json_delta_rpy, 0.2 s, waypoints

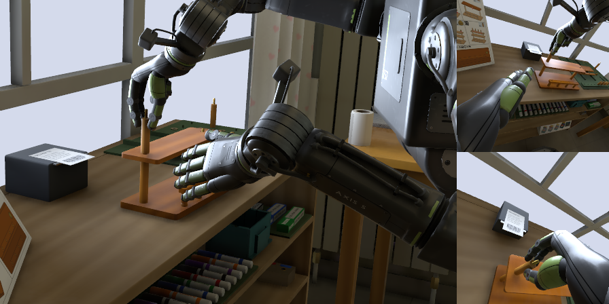R 518 -58 171, 5 -5 -100, 72 -69 6, 10, tips 15 36 125, 25 62 126, 6 61 125, -10 42 56, -22 41 51. L 336 203 157, -35 -74 -57, -93 37 7, 30, tips 56 -104 74, 27 -144 97, 4 -154 102, -18 -145 97, -40 -123 85. Base. Camera 371 1247 469, 0 -97 -26, -100 -1 6

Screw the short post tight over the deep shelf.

{"right": {"position": {"x": 0.9, "y": -2.5, "z": -0.1}, "rotation": {"roll": 0.1, "pitch": 0.3, "yaw": 26.6}, "grip": 0.27, "thumb": {"thumb_x": -0.1, "thumb_y": -9.5, "thumb_z": 0.0}, "index": {"index_x": -0.5, "index_y": 7.5, "index_z": 0.0}, "middle": {"middle_x": 0.0, "middle_y": 8.2, "middle_z": 0.0}, "ring": {"ring_x": 0.0, "ring_y": 0.0, "ring_z": 3.0}, "little": {"little_x": 0.0, "little_y": -1.0, "little_z": 2.0}}, "left": {"position": {"x": -0.4, "y": -0.9, "z": 0.3}, "rotation": {"roll": 0.1, "pitch": 0.0, "yaw": 0.0}, "thumb": {"thumb_x": 0.1, "thumb_y": 0.2, "thumb_z": 0.6}, "index": {"index_x": 0.0, "index_y": 0.5, "index_z": 0.2}, "ring": {"ring_x": 0.3, "ring_y": -0.3, "ring_z": -0.4}, "little": {"little_x": -0.1, "little_y": -0.4, "little_z": -0.8}}, "base": {"forward": 0.0, "left": 0.1, "turn_left": 0.0}}
